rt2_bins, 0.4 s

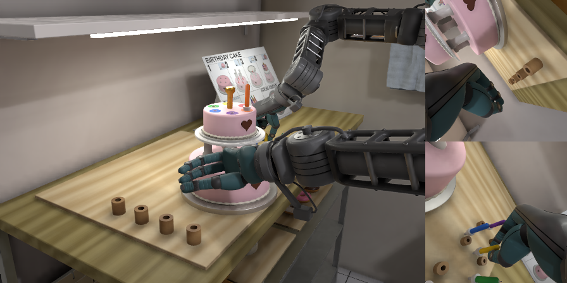R 483 -238 933, -12 -31 -94, 94 -34 0, 1, tips 14 31 124, 17 50 125, 6 44 70, -10 40 62. L 656 197 994, 96 17 -23, -12 96 25, 0, tips 14 -42 124, 21 -52 126, 4 -51 125, -13 -51 122. Base. Camera 596 780 1288, 3 -94 -34, -100 -3 0

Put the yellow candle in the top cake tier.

0 129 130 142 128 128 131 255 128 125 129 128 130 129 128 128 127 128 129 127 128 128 128 128 128 128 255 128 128 128 128 128 128 128 128 128 128 128 128 128 128 128
